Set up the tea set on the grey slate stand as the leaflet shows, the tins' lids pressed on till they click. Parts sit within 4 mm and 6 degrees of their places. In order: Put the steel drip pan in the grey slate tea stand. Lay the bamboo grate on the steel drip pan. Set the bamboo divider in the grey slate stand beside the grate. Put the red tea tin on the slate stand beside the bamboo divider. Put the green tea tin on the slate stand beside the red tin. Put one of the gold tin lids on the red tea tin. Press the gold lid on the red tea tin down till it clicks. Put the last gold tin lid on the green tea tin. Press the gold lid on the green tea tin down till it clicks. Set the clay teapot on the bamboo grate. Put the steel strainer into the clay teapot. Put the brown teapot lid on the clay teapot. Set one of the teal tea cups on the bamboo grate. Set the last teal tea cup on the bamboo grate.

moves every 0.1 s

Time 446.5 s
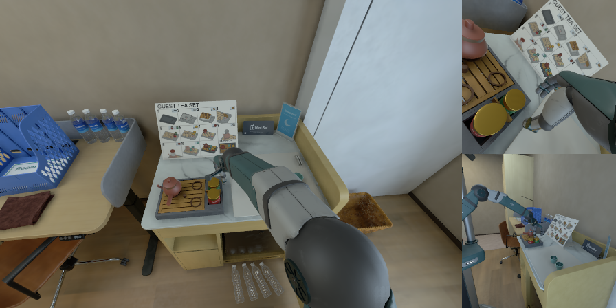C545 R488647366500600501469499595062t515508624i524585625m507585625e525557263 E560545

R557508509500509499500
R557508508500509500500
R557508508500509500500
R557508508500509500500
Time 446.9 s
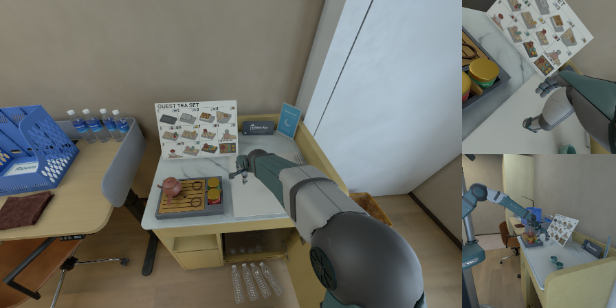C545 R511650369501600501482499598062t515508624i524585625m507585625e533556264 E560545

R557508508500509500500
R557508507499509500500
R557508507499509500500
R555507507500509500500
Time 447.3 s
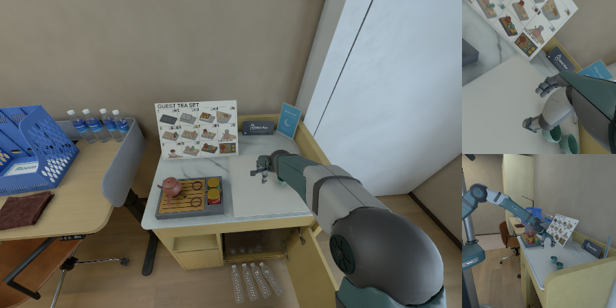C545 R534654372501600500495500600062t515508624i524585625m507585625e541558267 E560545

R551506507500508500500
R543506506500507499500
R536505505500505499500
R528503504501504500500
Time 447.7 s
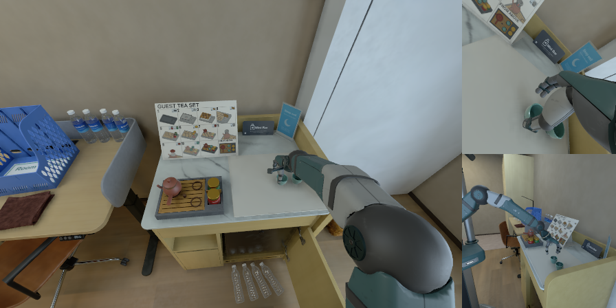C545 R551656375502600500505500600062t515508624i524585625m507585625e547561269 E560545

R521502502500503500500
R511502501500502500500
R505501500
hold
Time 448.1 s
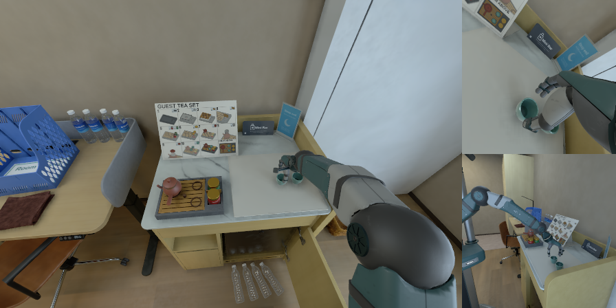C545 R557657376501600500508500600062t515508624i524585625m507585625e549562270 E560545

hold
R500507499
R500515499
R500518499
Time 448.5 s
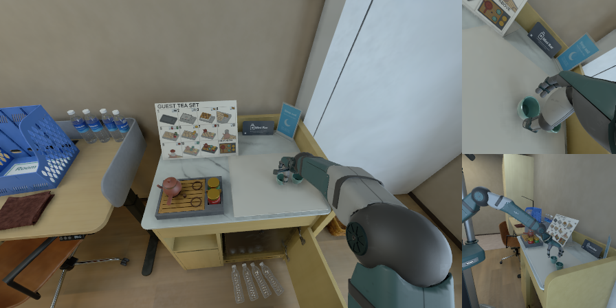C545 R557660375502600500508500600062t515508624i524585625m507585625e549562271 E560545

R501515500t500507500i500494500m500495500
R500509500
R500504500
Rt500505500i500495500m500495500
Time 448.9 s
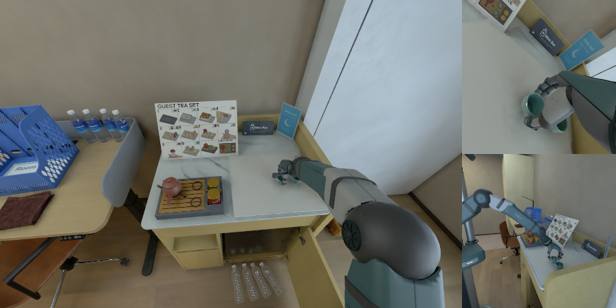C545 R557664375502600500508500600051t515514624i524580625m507581625e550564272 E560545

Ri500495500m500495500
Rt500503500
Rt500498500i500501500m500495500
Rt501502500i500499500m500499500
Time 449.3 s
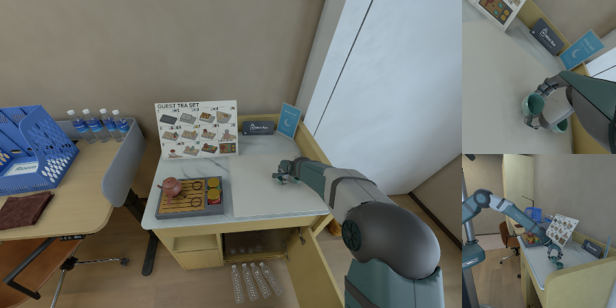C545 R557664375502600500508500600048t515514624i524577625m507576625e550564272 E560545

Rt501508500i500497500m500498500
Rt501515498i500494499m500497499
Rm500495499
R498499499t500514498i499492499m500493499
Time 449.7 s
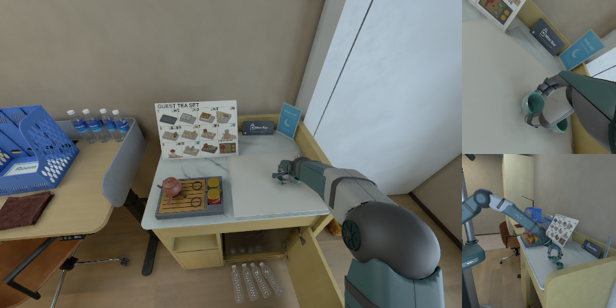C545 R557664375502600500508500600044t515517624i524577625m507576625e550564272 E560545

R490497498500498500500m500493498
R479493498500496500500
R466489497500494500500t501513498
R455486495500492500500
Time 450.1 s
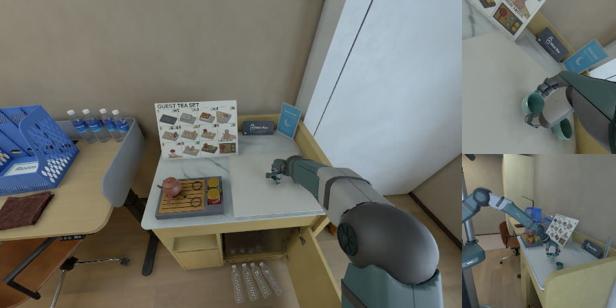C545 R549662375502600500504500600044t515517624i524576625m507576625e546562271 E560545

R449485494500491500500
R445484494500491500500
R443484494500491500500
R442483494500490500500
